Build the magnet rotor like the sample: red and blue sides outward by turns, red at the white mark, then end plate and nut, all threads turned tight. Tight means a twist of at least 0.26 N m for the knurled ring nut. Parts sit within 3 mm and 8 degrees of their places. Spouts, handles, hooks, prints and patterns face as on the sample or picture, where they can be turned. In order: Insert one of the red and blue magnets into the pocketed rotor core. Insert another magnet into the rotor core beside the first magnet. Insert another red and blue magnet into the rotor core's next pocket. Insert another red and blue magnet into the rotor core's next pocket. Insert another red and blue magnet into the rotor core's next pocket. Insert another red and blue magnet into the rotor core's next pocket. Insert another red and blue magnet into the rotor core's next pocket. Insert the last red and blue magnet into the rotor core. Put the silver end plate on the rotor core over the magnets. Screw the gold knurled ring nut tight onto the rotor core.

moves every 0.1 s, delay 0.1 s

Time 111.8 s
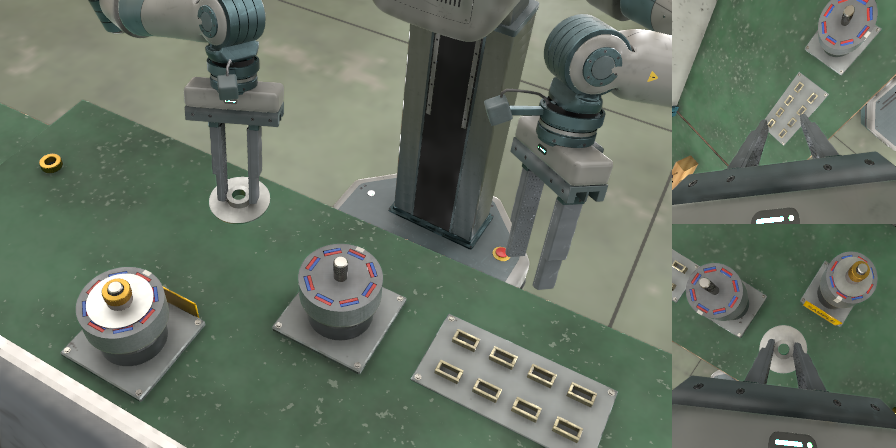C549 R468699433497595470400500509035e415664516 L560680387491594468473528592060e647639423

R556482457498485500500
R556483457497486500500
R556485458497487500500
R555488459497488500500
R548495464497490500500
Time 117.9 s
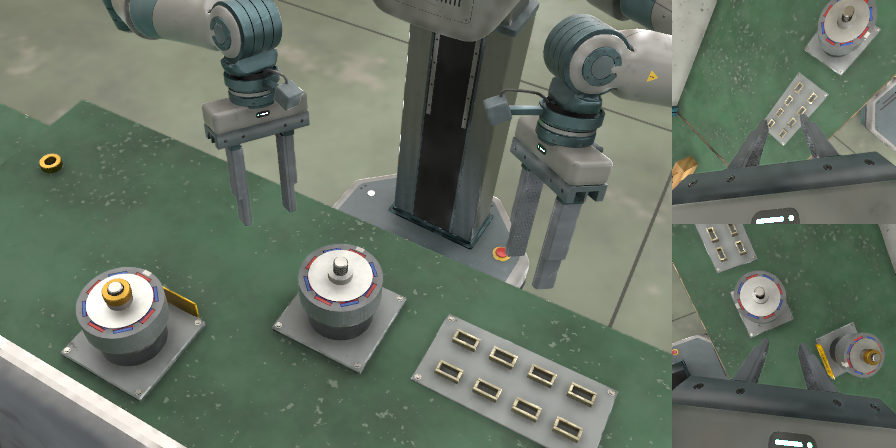C549 R475695423505596473414490451055e425656504 L560680387491594468473528592060e647639423

R437513541505477506500
R437513541504477506500
R437513541504477506500
R438513542505477506500
R438513542505477506500
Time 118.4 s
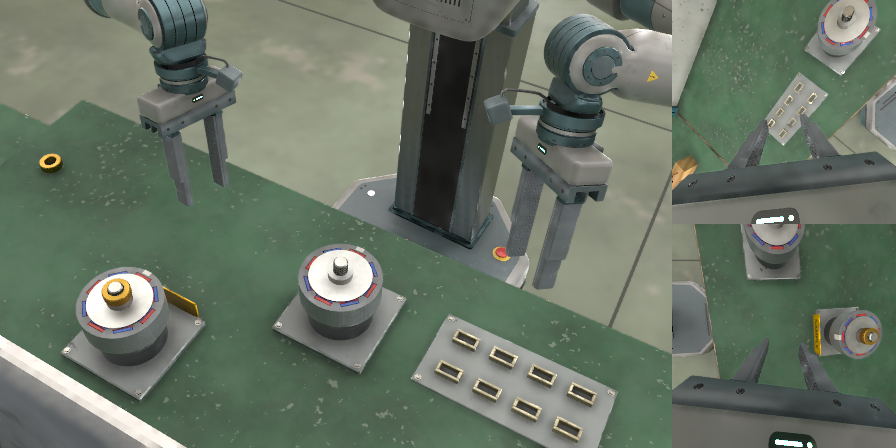C549 R450700439504598480435487425055e409657523 L560680387491594468473528592060e647639423

R438513541505477505500
R437513541505477505500
R437513542505477504500
R437513542505477504500
R437513542505477504500
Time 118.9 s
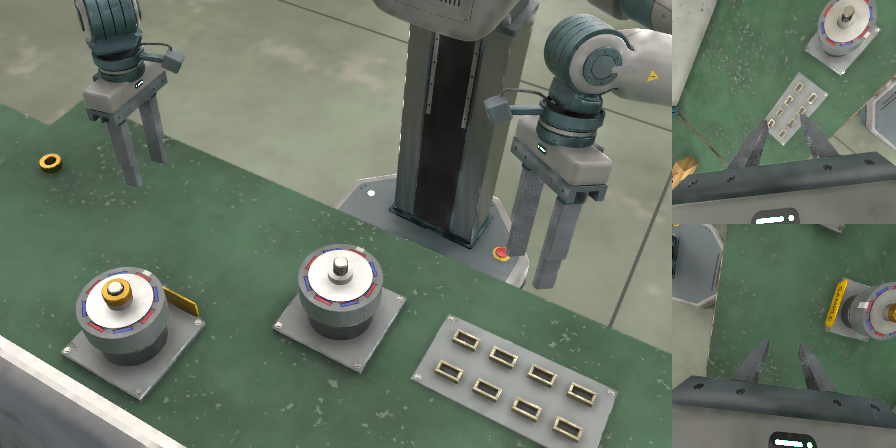C549 R425706455503599487463489408055e399658541 L560680387491594468473528592060e647639423

R438513541505476504500
R438513541505476503500
R438513541505476503500
R438513541505477503500
R438515541505477503500
